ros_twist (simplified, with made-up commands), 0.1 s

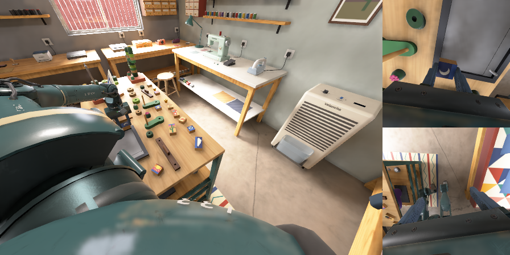R 356 -216 319, 0 0 -100, 0 -100 0, 110. L 265 677 78, 0 0 -100, -96 27 0, 39. Base. Head 39 44. Camera 93 52 564, 56 46 -69, 64 -77 0

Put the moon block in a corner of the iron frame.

right_twist: {linear: {x: 0.000, y: 0.000, z: 0.000}, angular: {x: 0.00, y: 0.00, z: 0.00}}
right_gripper: {position: 0.110}
left_twist: {linear: {x: -0.002, y: 0.004, z: -0.014}, angular: {x: -0.04, y: 0.01, z: -0.05}}
left_gripper: {position: 0.029}
cmd_vel: {linear: {x: 0.000, y: 0.000}, angular: {z: 0.00}}
head: {pan: 0.00, tilt: 0.00}
